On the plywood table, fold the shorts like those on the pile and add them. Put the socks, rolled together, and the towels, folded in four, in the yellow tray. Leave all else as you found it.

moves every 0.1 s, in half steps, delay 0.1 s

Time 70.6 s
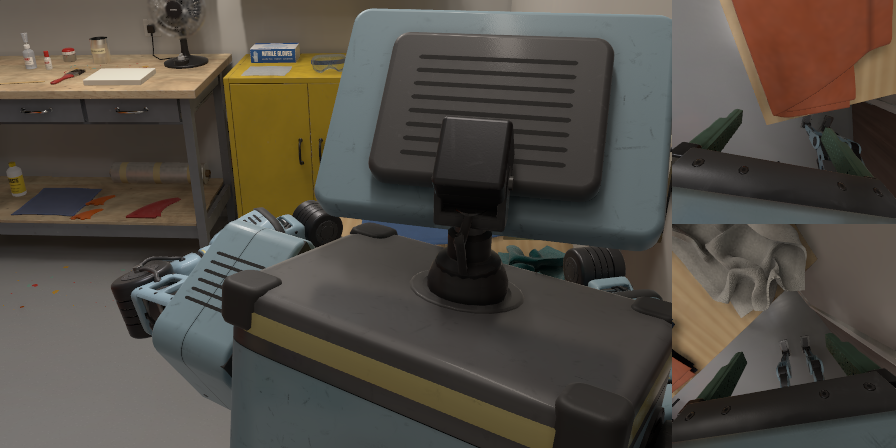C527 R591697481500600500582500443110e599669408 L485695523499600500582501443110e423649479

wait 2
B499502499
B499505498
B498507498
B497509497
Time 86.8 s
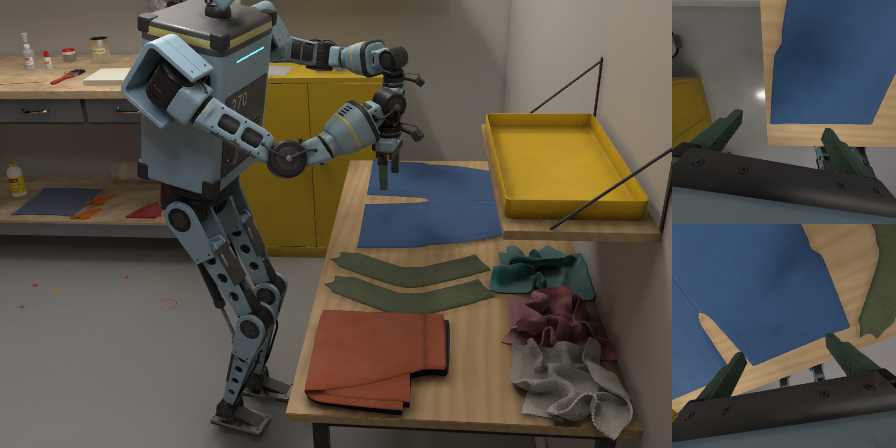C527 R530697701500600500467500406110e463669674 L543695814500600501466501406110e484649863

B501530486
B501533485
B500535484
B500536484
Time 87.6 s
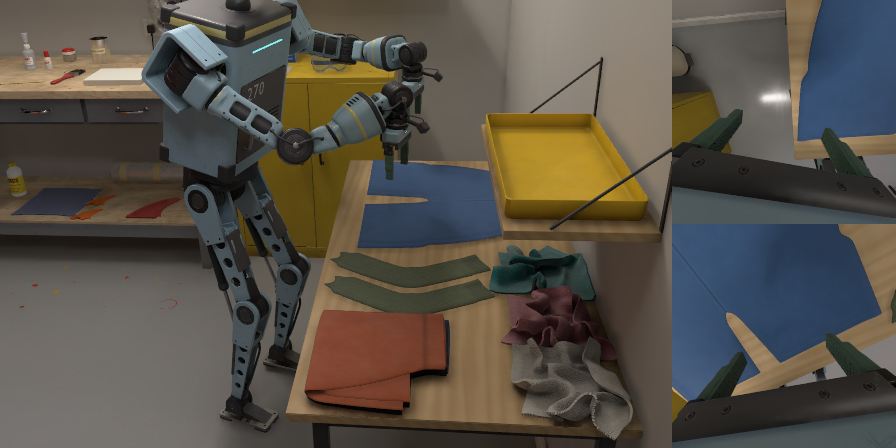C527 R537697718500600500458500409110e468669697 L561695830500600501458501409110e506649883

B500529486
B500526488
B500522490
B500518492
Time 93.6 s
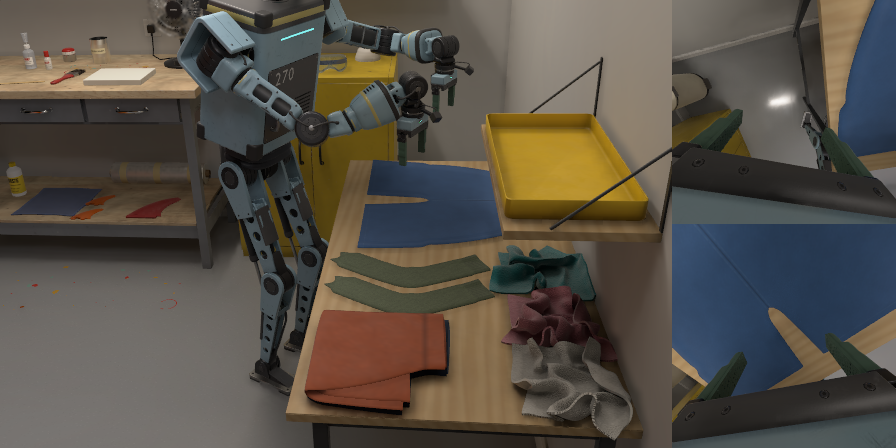C527 R549697740500600500447500415110e478669729 L587695847500600501446501416110e541649908

R490502535499476494488e489508486 L537506455493496487486
R482504549498472492500e488508482 L551510435491494486500
R481506560498474492494e490504482 L559512425491494486493
R479506568498474492500e494500483 L565514417493494485500
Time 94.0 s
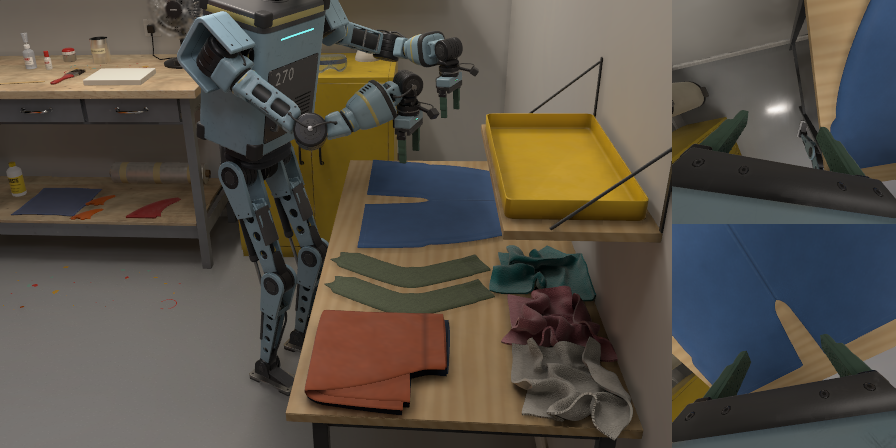C527 R547698748505600499461501408093e475670725 L596697837509600495449500414090e545655897

R476508575499472494495e499496486 L568516411493494485493
R475510580499472494500e503488485 L567516409493494485500
R474510584498472492494e508480488 L564518410492494483493
R474512582498472492500e507490503 L557518415490496484500
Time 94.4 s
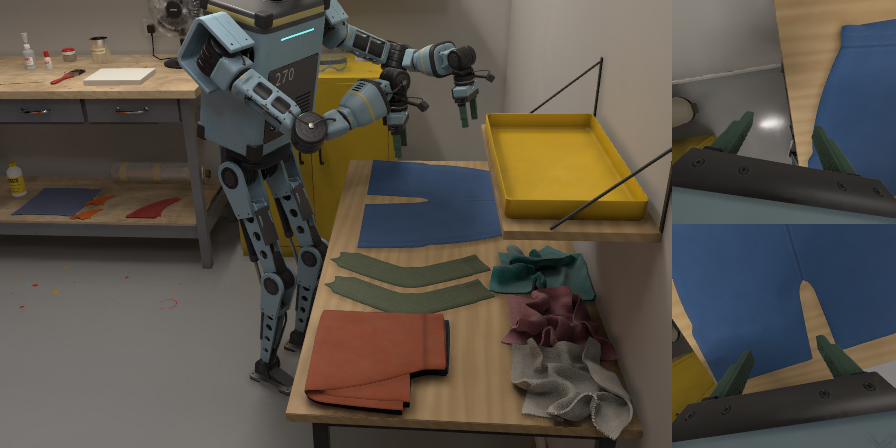C527 R542700765510599499481501402082e476668723 L610700818519598491453501412076e551661878

R475514581501472494494e504504520 L548520423490496484496
R478514577501472494500 L540522431493494487500
R481512572498474492495 L533524437495496489496
R483518568499476494500 L529526436495496489500
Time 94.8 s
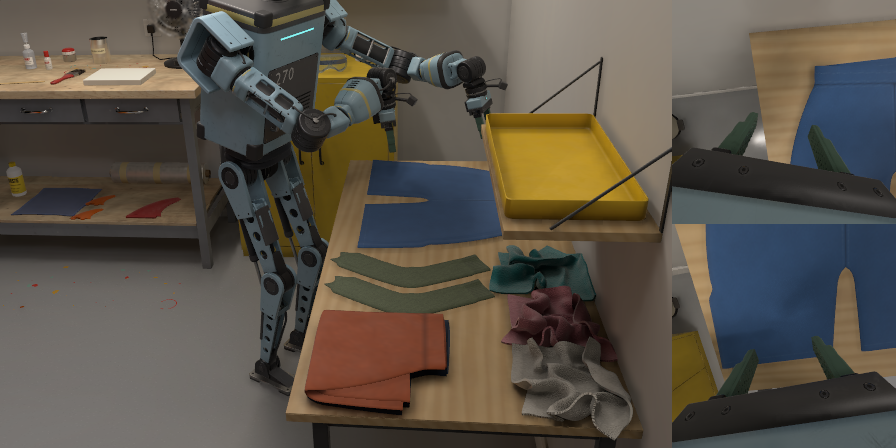C527 R536703782516599500502500400070e477669728 L620705802529595486456500410067e553663864

R483524568501476496495 L527530437496496491495
R485530567503476495500 L525532439496496491500
R485536569503476495495 L524534441496496491496
R486540567501478496500 L520534444496496491500
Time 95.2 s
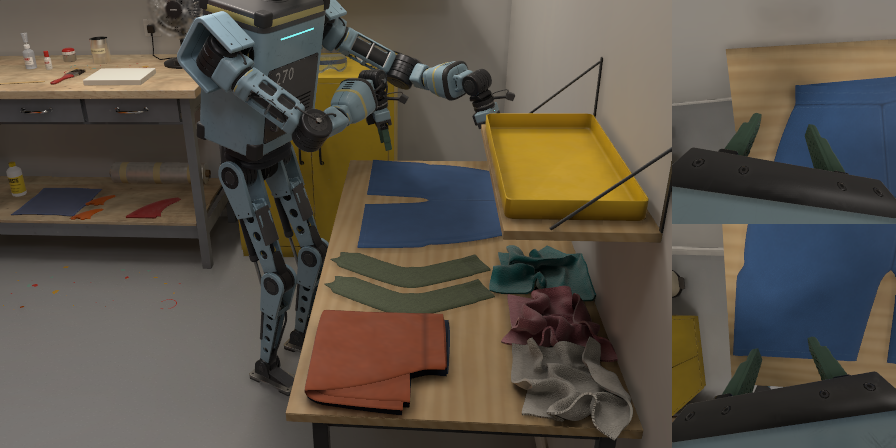C527 R533708797519598504520500402060e477672735 L626711789536592484459500409058e552663850

R486540565501478496495 L519532448496496491496
R487540558501476496500 L516530455496496491500
R489536552503476495495 L512526460496496491496
R493528541503476495500 L509520469496496491500
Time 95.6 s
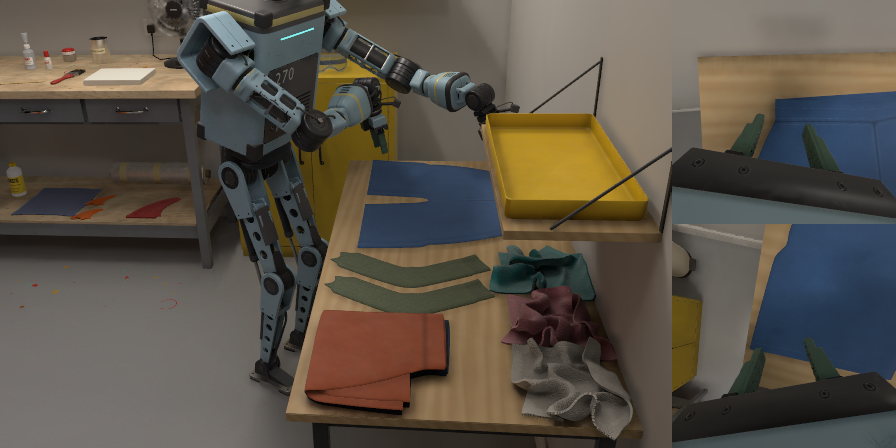C527 R530717810522597508537500407050e476674742 L630718778542589483462500408050e551663839

R496520528501480496500 L506514480496496491500
R497512515502488498500 L502508491
hold
L502498500
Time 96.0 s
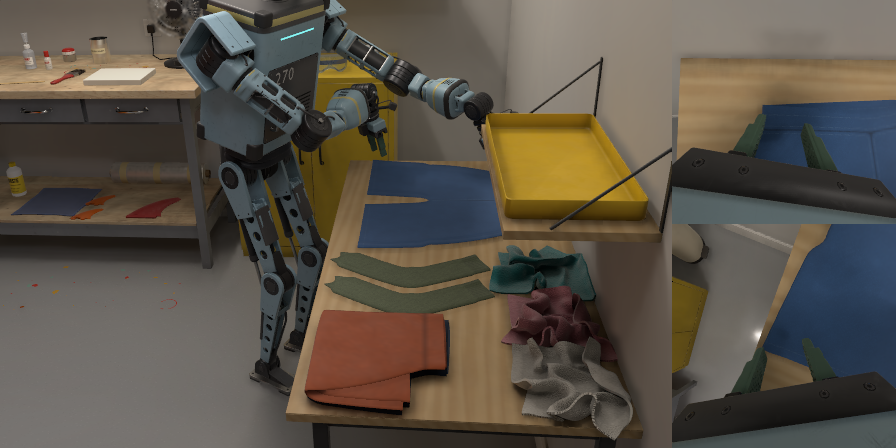C527 R529721815523597512548500412050e476675743 L631721775547587482464500407050e550663837

R500500500500500500500
hold
L500502500
R502508500 L502510500
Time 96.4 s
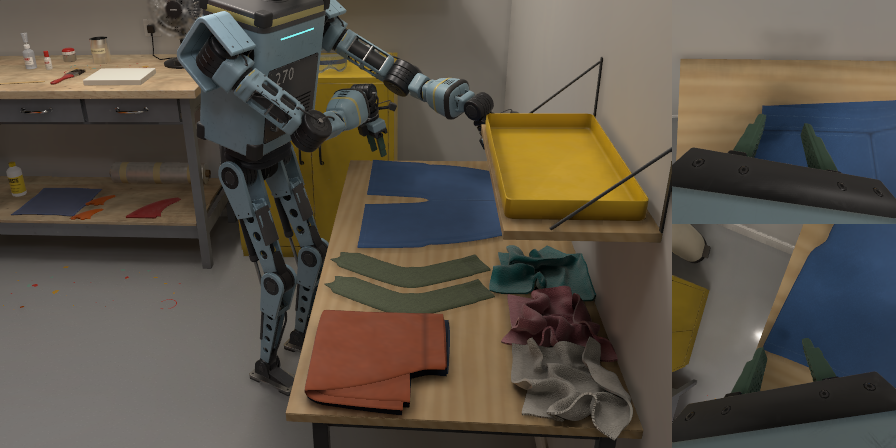C527 R529721815523597512548500412050e476675743 L631721775547587482464500407050e550663836

R502520500 L503518497
R502528502e500502502 L503524497
R504530501e506496499 L503528497
R504526501e504496499 L504528499
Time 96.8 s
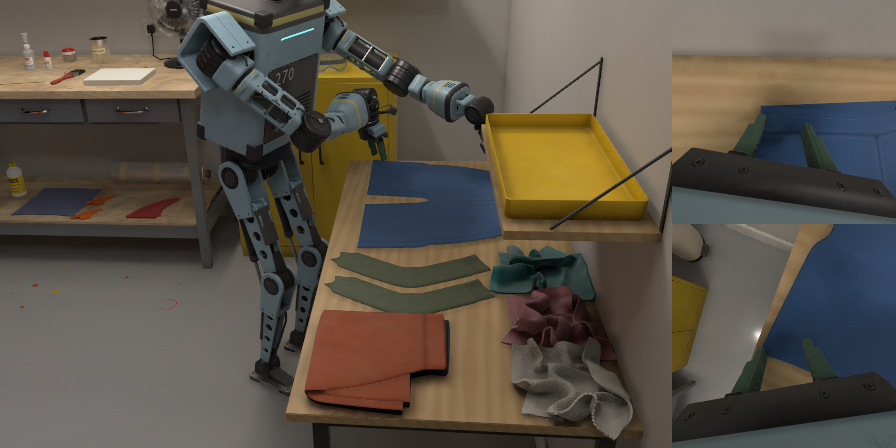C527 R529726815523597512548500412050e476675743 L632726774546587482464500407050e549663833

R502522500 L504522499
R500518500 L502516498
R500514500e504494499 L500514500
R500510500 L500510500
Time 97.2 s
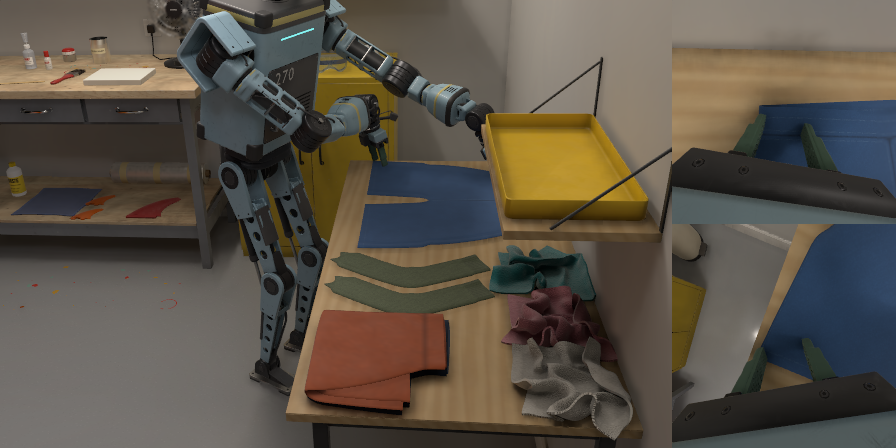C527 R530730816522597512548500412050e476675743 L633730774547587481464500407050e548662829

R502508500 L500510500
R498508500 L500512500
R500508500
hold
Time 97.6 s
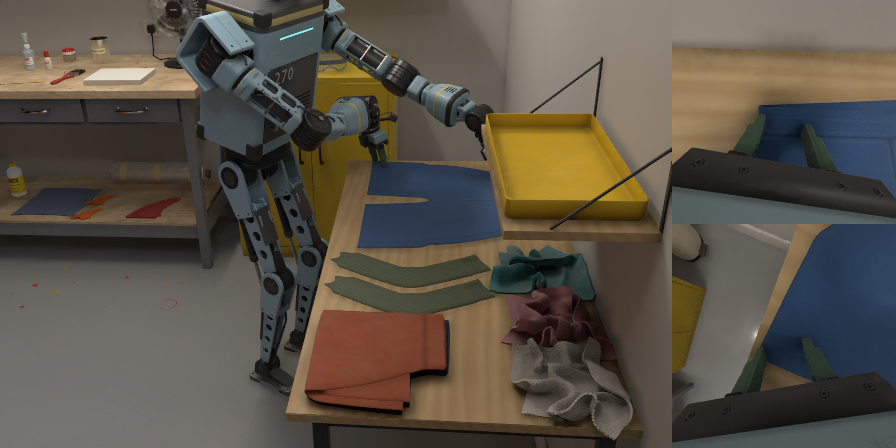C527 R530731816523597513548500412050e476674743 L633730774547586481464500407050e548661828

hold
R502508498498500500495 L500512498500500502495
R503508495498500500490 L497510497500500502490
R505508493 L497510495
R506506488500500500493 L498510498500500502494
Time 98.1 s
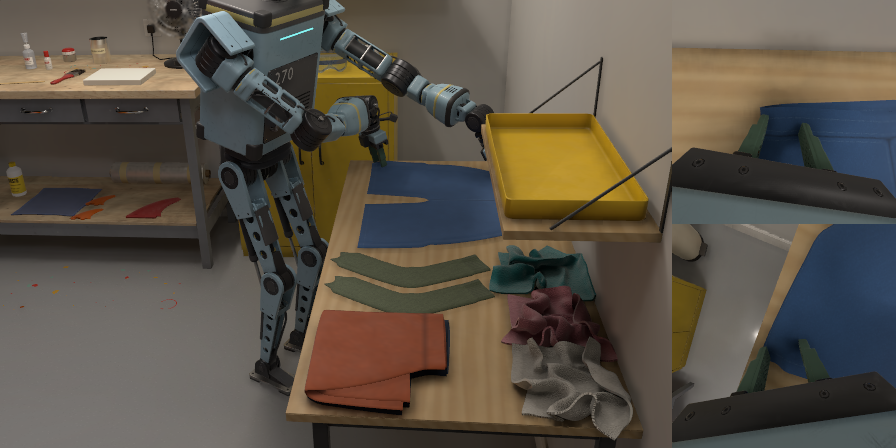C527 R530731816523597513548500412041e476674743 L632730773547586481464500407040e548661827

R506506488 L497510495
R504506491498500500495 L497510497500500500494
R506506490 L497510495
R504506491498500500494 L497510497502500502494
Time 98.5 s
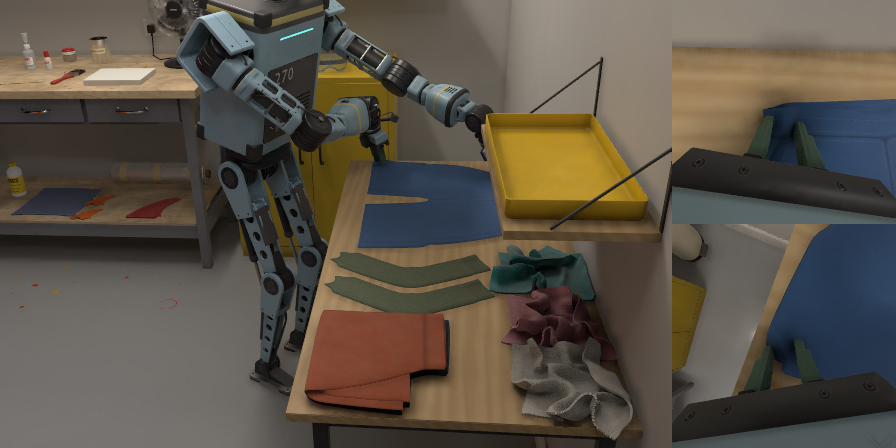C527 R531731814523597513548500412030e476674742 L632730772547586481463500407029e547661827

R504506489 L495510495
R504506489500500500494 L497510495500500502495
R506506490 L497510495
R504506491498500500495 L497508497500500502494
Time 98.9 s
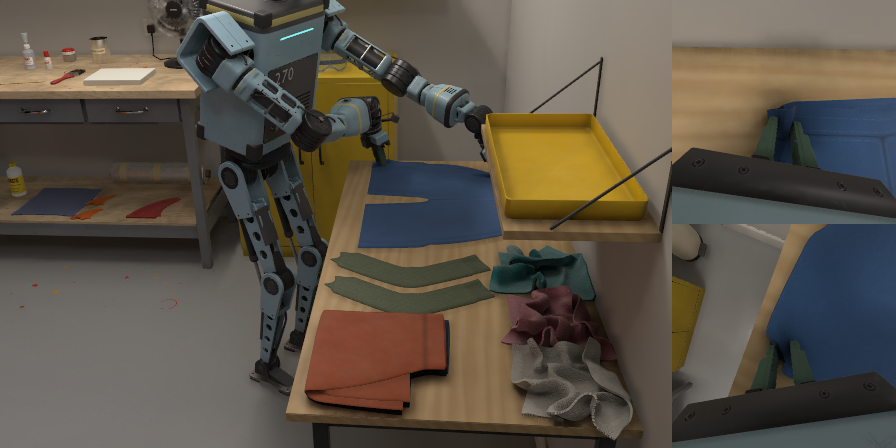C527 R531731813523596513548500412019e476674741 L632730771547586482463500407019e547660825

R504506491 L495510495
R504506491498502500493 L495510495500500500493
R506506488500502500493 L494510493500500500493
R504506491 L497510495
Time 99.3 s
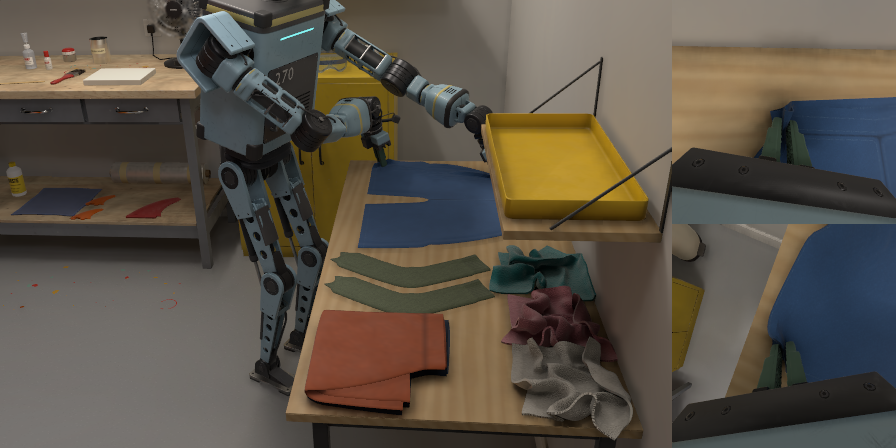C527 R532731812523597512548500412006e476674741 L631730770547586481463500407008e547660824

hold
hold
R503506495
hold
hold
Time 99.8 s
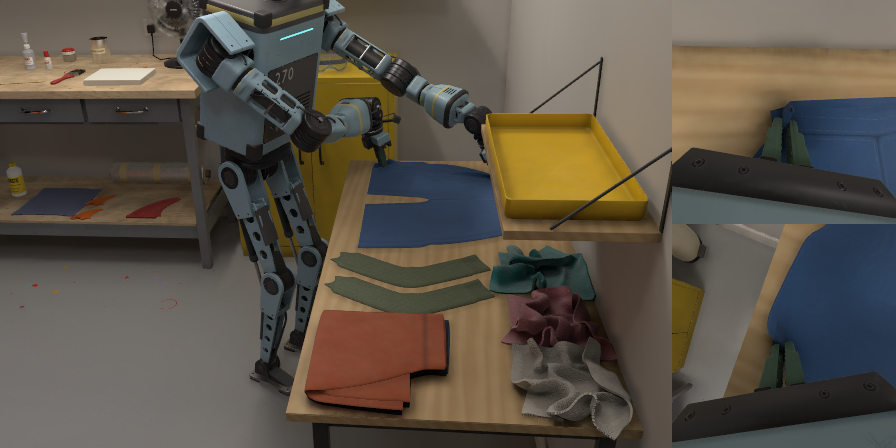C527 R532731811523596513548500412006e476674740 L631730769547586482463500407008e547659823

hold
R501492494500504498500 L498502498500498500500
R500476492501508496500 L495492497
R500458492503510493495 L497482497498496498500
R498446490503512493500 L497474495497496497500
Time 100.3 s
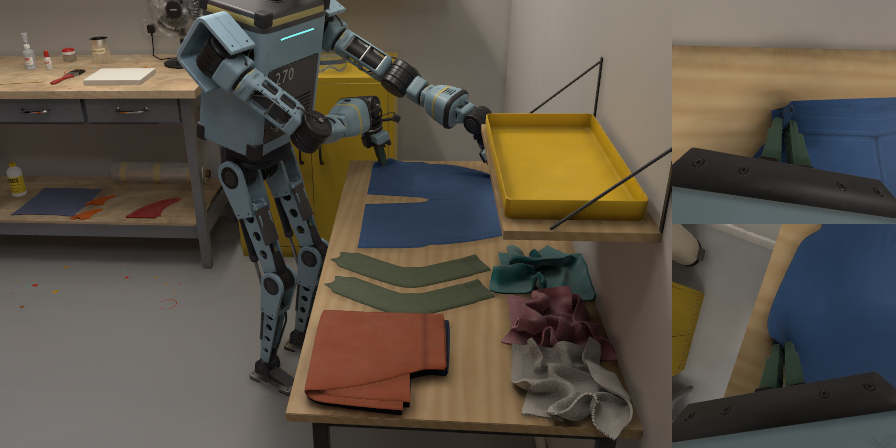C527 R532727810526596513544500410005e476674738 L631728768548586482464500407007e547661826

R495442489503512493500 L497472495
R495440487505512493500e505486476 L496472493500498498500
R495440479502516491500 L496474493499496496500
R494438473502520491500 L496476493499494496500
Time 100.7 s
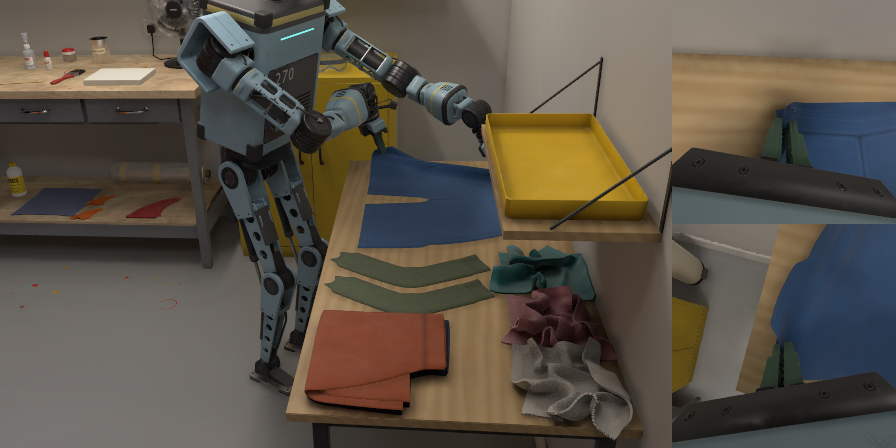C527 R531714807532594512536500407003e477671733 L630722767550585482467500406007e548662829

R490436463502524491500 L495476489499494496500
R490432455502524491500 L494472485499496496500
R488430447500524492500 L493474485500496498500
R490432445500524492500 L495476487500496498500
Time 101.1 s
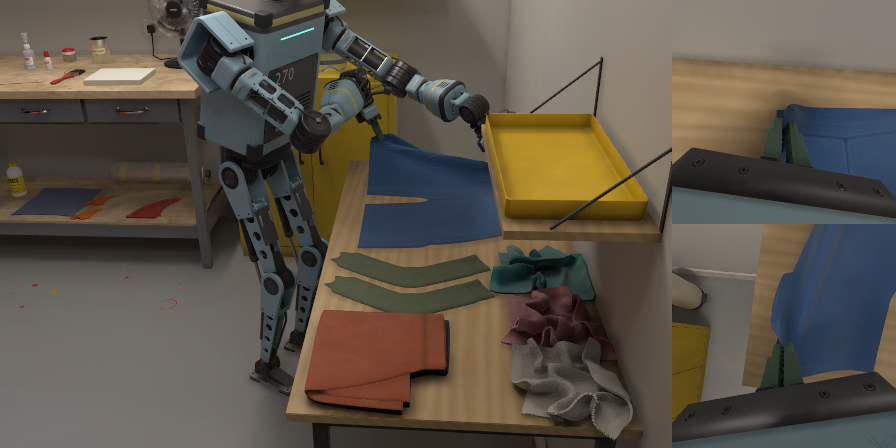C527 R530700799541591507519499402003e476670726 L629716764553583484470500405007e548662829

R490436447500526492500 L495478487499496496500
R489444451502524491500e500486473 L495482487499496496500
R491456459502524491500e501486477 L496486491497494497500
R495468468501522494500e504484483 L498490492499496496500
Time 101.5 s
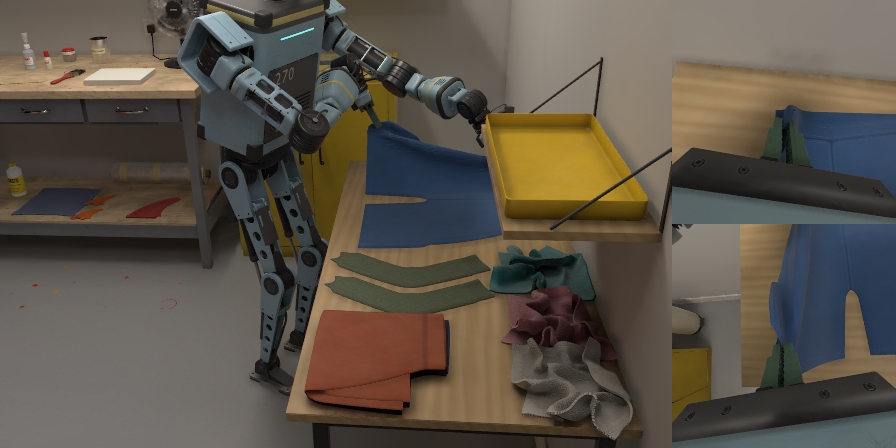C527 R527686787548588500501500400003e475667720 L628711761555582485473500404007e548662828

R498482484501514496500e504486491 L500496498500498498500
R499494496
hold
L500502500
